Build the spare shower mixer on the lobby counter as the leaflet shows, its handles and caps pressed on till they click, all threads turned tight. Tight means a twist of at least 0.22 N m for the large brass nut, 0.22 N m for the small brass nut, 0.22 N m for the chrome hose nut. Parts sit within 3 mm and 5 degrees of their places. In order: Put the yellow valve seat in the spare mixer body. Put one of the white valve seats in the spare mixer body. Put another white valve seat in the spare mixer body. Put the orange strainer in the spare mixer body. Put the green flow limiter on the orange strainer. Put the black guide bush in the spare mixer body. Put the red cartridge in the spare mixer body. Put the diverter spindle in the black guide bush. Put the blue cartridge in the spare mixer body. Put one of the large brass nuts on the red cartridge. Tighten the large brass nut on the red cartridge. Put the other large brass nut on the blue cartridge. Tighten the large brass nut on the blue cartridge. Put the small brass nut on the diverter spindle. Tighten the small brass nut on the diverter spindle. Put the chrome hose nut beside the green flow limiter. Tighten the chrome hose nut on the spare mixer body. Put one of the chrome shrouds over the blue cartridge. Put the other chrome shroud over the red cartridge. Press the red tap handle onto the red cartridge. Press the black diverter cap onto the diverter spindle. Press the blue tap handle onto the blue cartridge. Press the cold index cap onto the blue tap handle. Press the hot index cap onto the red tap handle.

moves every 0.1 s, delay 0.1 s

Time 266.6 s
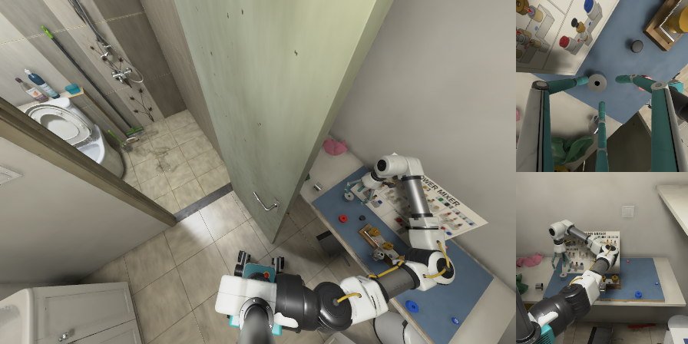C559 R633719344500600499423499436062t500463699i533518699m468519700e641664257

R498517505
hold
hold
hold
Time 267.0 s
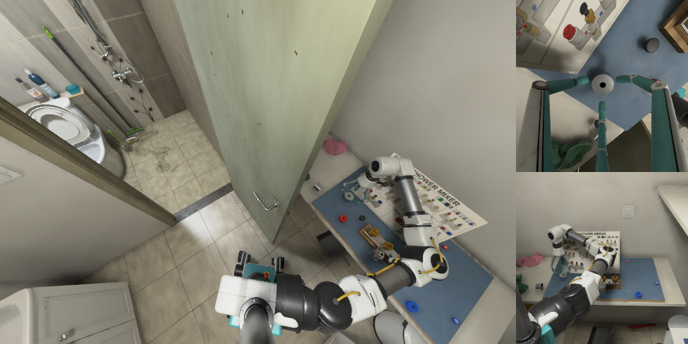C559 R633724346500600500425500434062t500463699i533518699m468519700e640665258

hold
hold
hold
R499498498
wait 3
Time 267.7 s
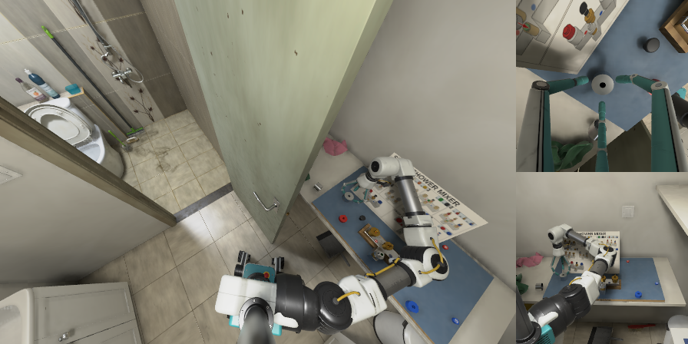C559 R633724346500600500425500434062t500463699i533518699m468519700e640665257

hold
R498504498500499500500
R498509498
R498515498
R498519499t500502500i498499500m503498499
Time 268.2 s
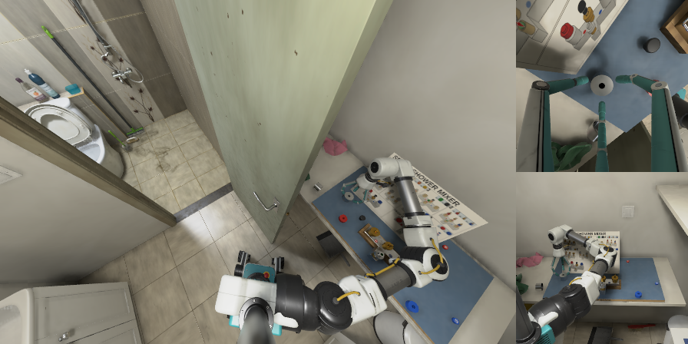C559 R632727345500600500426500433062t500463699i533518699m468519700e640666257

R499517499t500504500i496498500m505497499
R499514499t500504500m504497500
R499508499t500504500i496498500m504498500
Rt500504500i496498500m504498500
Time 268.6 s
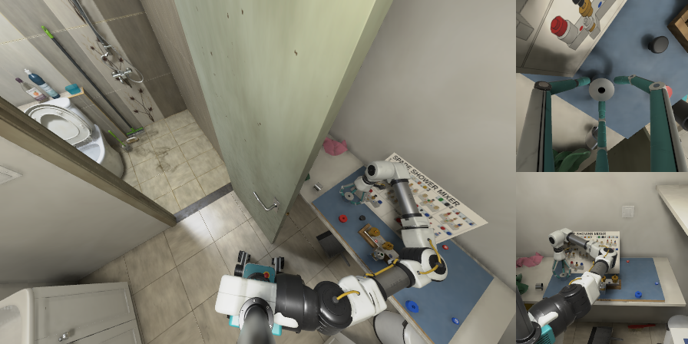C559 R632732345500600500426500433052t500467699i529516699m472516699e640667257

Rt500504500i496498500
Rt500507499i491495498m509495498
Rt500517495i479488493m522487493
R499498499t500526491i467481487m534480486
R498492499t500525492m533481487
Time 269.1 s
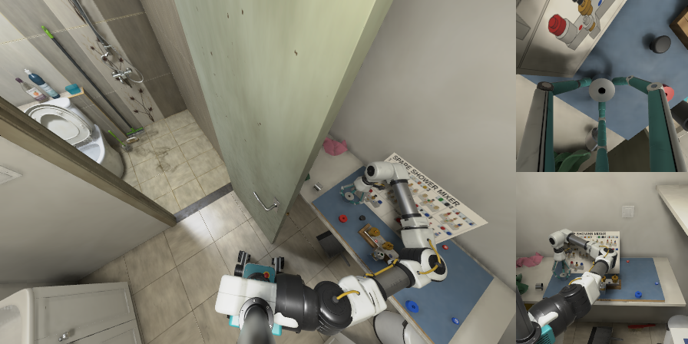C559 R632732345500600500426500433044t500472698i525515699m475515699e640668256

R498485499t500523493
R498481499i467481487m534480486
R499481499
R499486499
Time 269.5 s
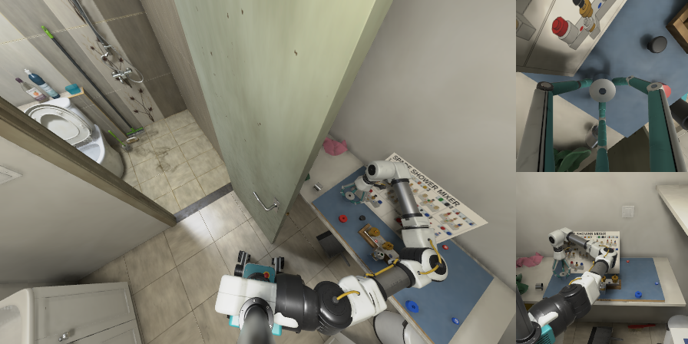C559 R632729345500600500426500433044t500473698i525515699m475515699e640666257

hold
hold
hold
hold
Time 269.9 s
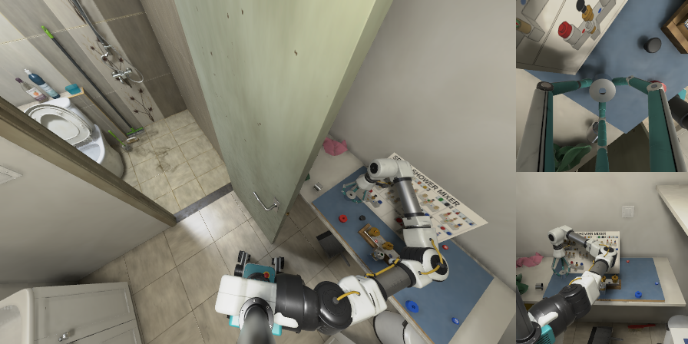C559 R632726345500600500426500433044t500473698i525515699m475515699e640666257

hold
Re501493499
Re501489500
R499498500e502484498
Re502482498
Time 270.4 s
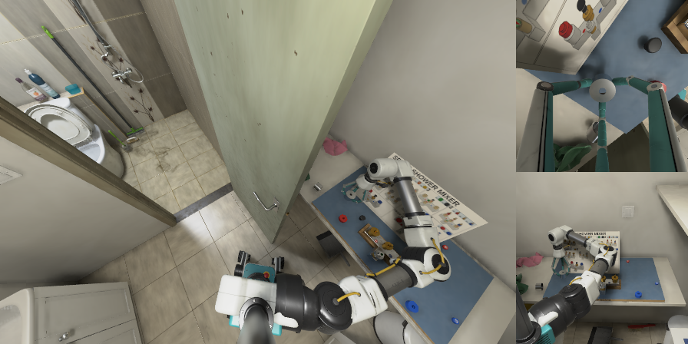C559 R632726345500600500426500433044t500473698i525515699m475515699e641663257

hold
Re501485500
hold
Ri466482487
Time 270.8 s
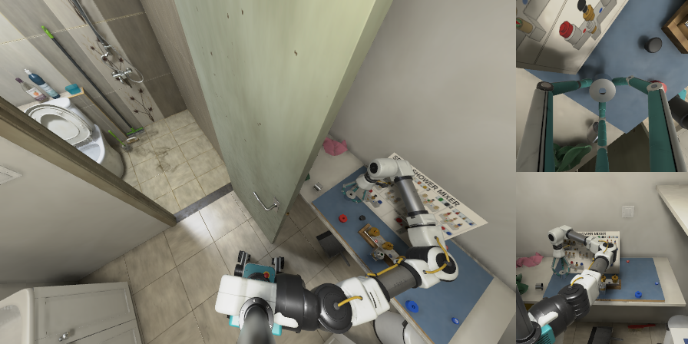C559 R632726345500600500426500433044t500473698i525515699m475515699e641658257

hold
hold
hold
R499497498
R500488497
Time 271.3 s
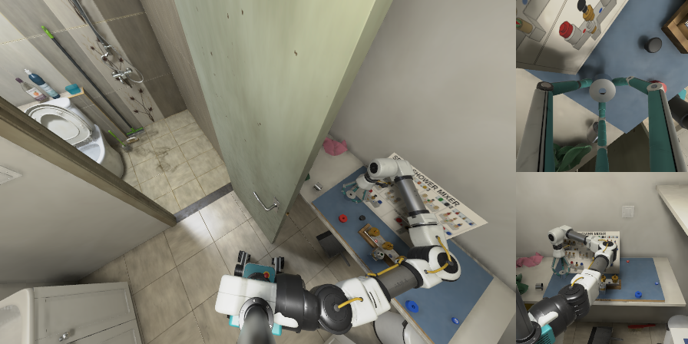C559 R632726345500600500426500433044t500473698i525515699m475515699e641658256

R502478492
R509466477
R517461458t500522494m535481486
R526463439
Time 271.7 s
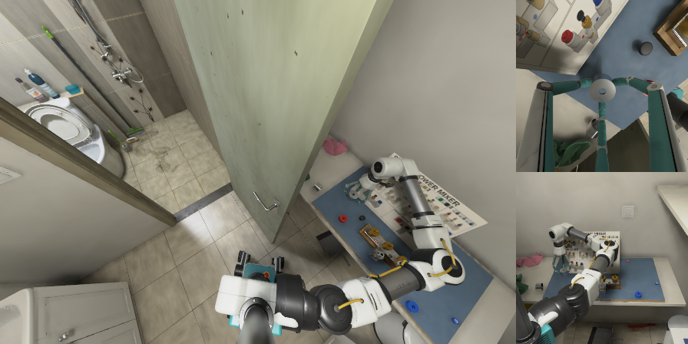C559 R635718340500600500426500433044t500473698i525515699m475515699e643656251

R531469426
R534475420
R535477417
R535479417i467482487m534482487
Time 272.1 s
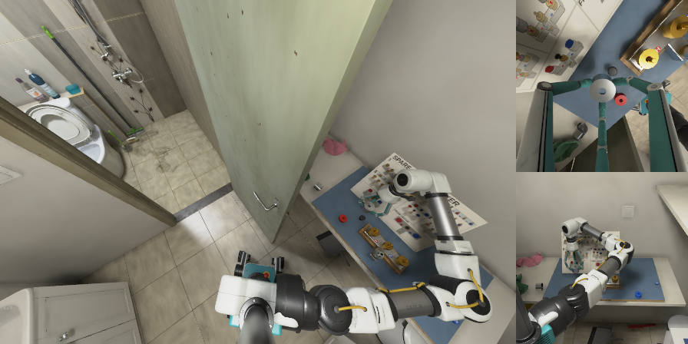C559 R645710317500600501426501433044t500473698i525515699m475515699e645653228

R535479417
R535479417e489498428
R535479417e485500432
R535481417e481500433
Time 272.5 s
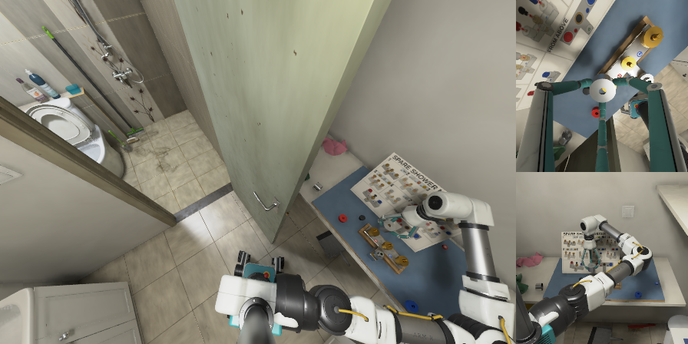C559 R656704291500600501426501433044t500473698i525515699m475515699e642652205

R534486418t500521495i467483488e477490435
R530497427e476482443
R525509440
R516518461t500520494i469484488m532483488
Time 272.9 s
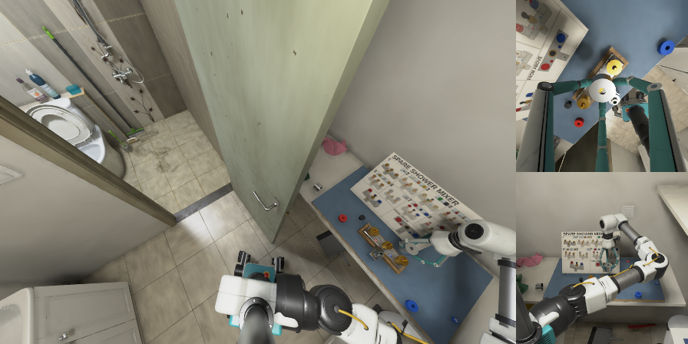C559 R667703266500600500426500433044t500473698i525515699m475515699e634649186

R509521479t500519495i470484489m531483489
R503516491i470485489m530484489
R500509497m531483488
hold
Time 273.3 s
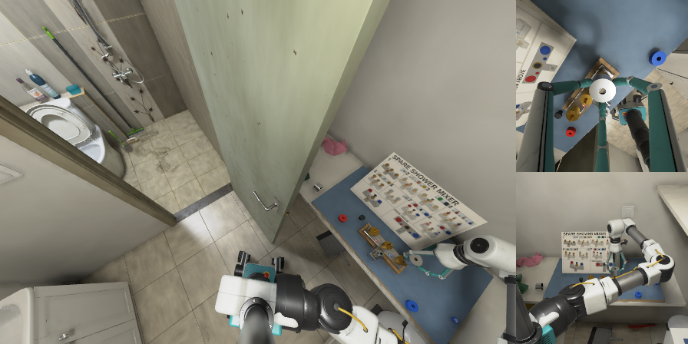C559 R669708263500600500426500433044t500473698i525515699m475515699e632647182

hold
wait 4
R498499501
hold
hold
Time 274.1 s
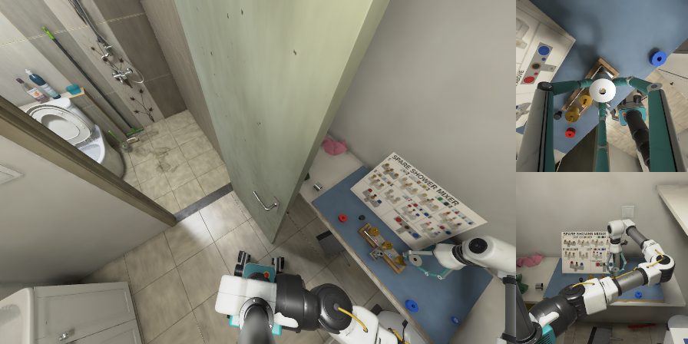C559 R669708263500600500426500433044t500473698i525515699m475515699e632648182

hold
hold
R498504499
R497511499
R496519499
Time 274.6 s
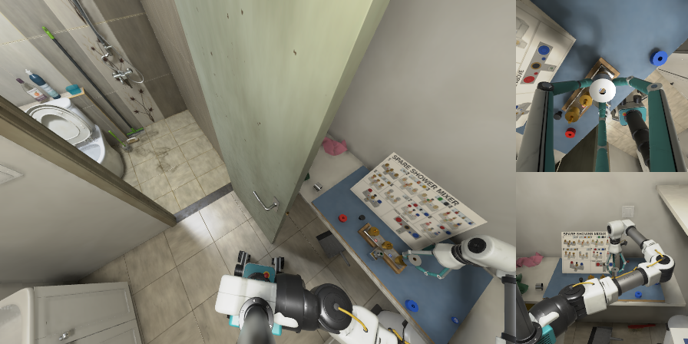C559 R669710263500600500426500433044t500473698i525515699m475515699e632648182

R497524499
R498528499
R499528499e500506499
R499524499e501505501
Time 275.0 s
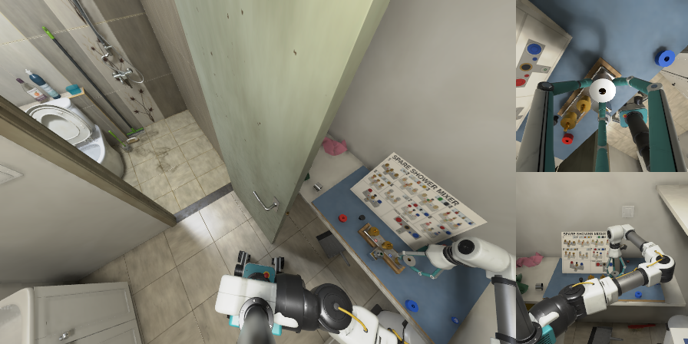C559 R668718263500600500426500433044t500473698i525515699m475515699e631648181

R498518500
R498511500
hold
hold
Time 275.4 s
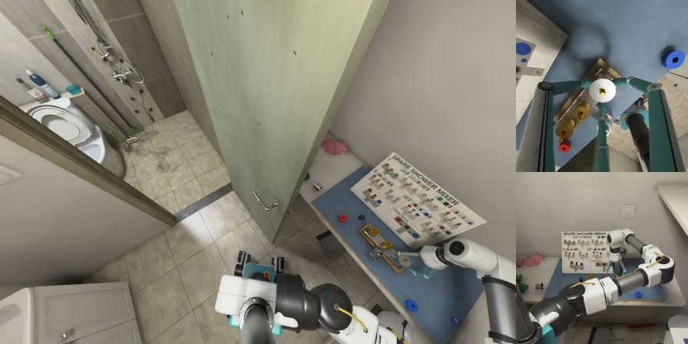C559 R668723263500600500426500433044t500473698i525515699m475515699e631649181

Rt500518495m532484488
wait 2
Rt500509498i484492496m516492496
Rt500500501i500500501m500499500
Rt500499500i501500500m499500500
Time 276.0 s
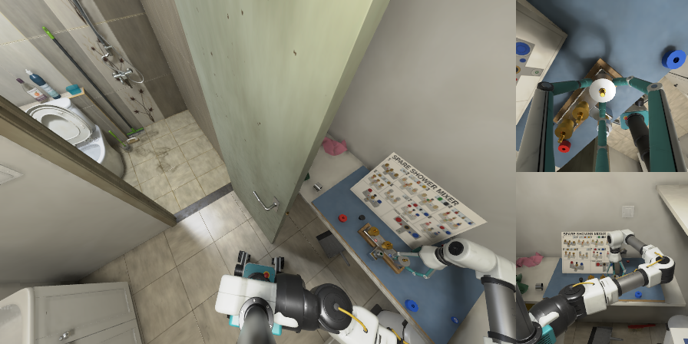C559 R668724263500600500426500433045t500472698i525515699m475515699e631649181

R499499500t500499500i501501500m499501500
Rt500499499i501501499m499501500
R499497500500500501500t500498500i502501500m498501500
R499488500t500495500i504502500m496502500
R498475501500498500500t500495501
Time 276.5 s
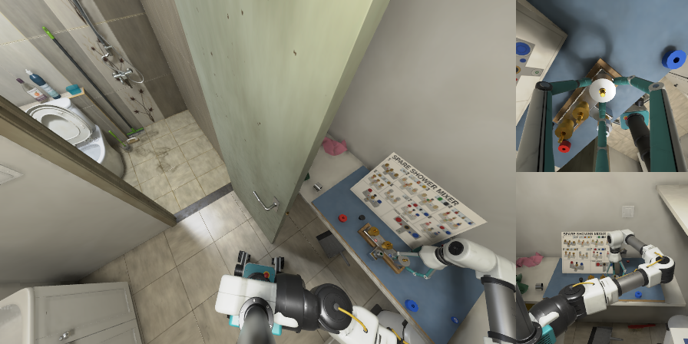C559 R668723263500600500426500433052t500469699i528517699m472517699e632649181

R492459509500492500500t500496500m497501500
R483448520500485500500t500496500i503501500m497501500e509499517
R468455538500478500500t500494500i505502500m495502500e515503529
R456470555500473500500e520505541
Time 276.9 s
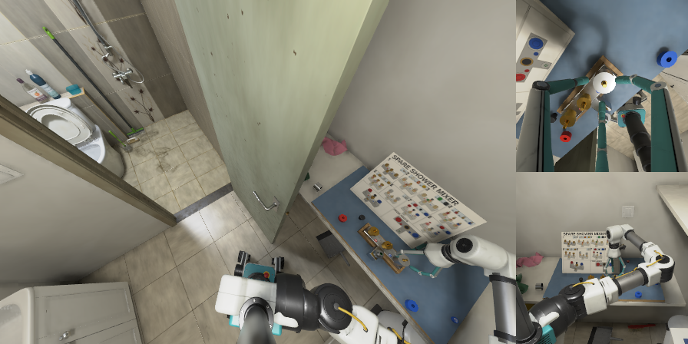C559 R666712266500600500432500427062t500462699i532519699m468519699e634648185

R446487566500470500500e523508552
R443497572500469500500
R441502574500468500500
R441504574500469500500
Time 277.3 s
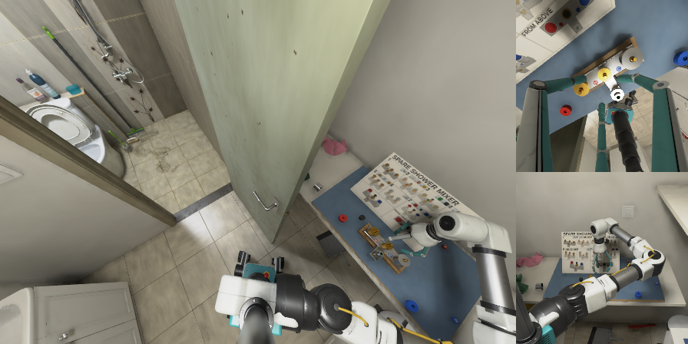C559 R650707287500600500459500409069t500459699i535520699m464520699e641650202

R440505573500469500500
R440505573501469500500
R440505573501468500500
R440504573501468501500
